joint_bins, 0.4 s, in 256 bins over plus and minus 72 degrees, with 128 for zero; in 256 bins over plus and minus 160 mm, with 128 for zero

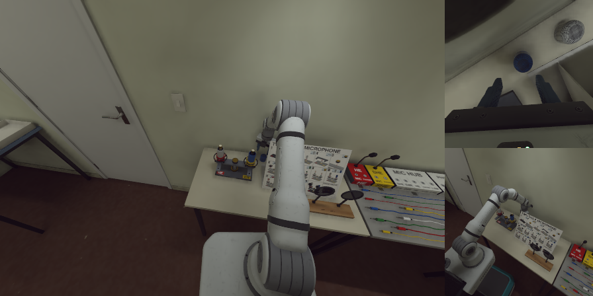R joints 10 58 79 -1 42 25, 693 -118 103, 2 -1 -100, -56 -83 0, 59. Torso joints 597. Base. Camera 5 150 849, 69 0 -72, 1 -100 0

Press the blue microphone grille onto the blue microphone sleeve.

130 131 127 127 125 133 138 128 128 128 128
